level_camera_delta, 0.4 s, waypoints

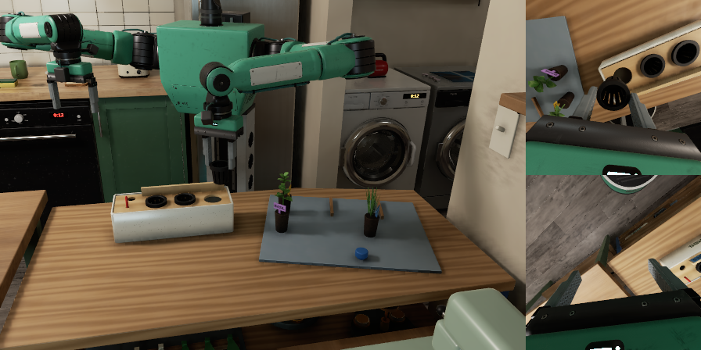R -514 373 1267, 0 100 0, 96 0 -27, 110. L -99 456 1080, 1 100 0, -93 1 36, 52. Base. Camera 643, 1 41 91, 100 -2 0

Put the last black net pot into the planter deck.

R500500500 L478539506500504501499 B500500500
